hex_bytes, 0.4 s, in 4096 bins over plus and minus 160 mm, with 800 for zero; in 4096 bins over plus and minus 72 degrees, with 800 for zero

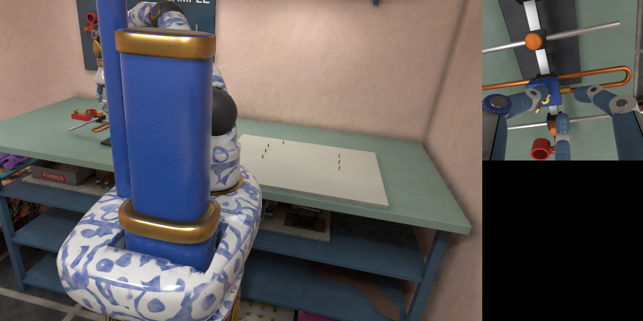R -442 369 1201, 0 100 -1, -83 0 -55, 35, tips 0 -28 148, 21 12 147, -21 12 146. Base. Camera 500, 2 41 91, 100 -6 0

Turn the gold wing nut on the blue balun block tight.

79E84D7C27F97FF998C5C8008137F9800800800800800800800800800
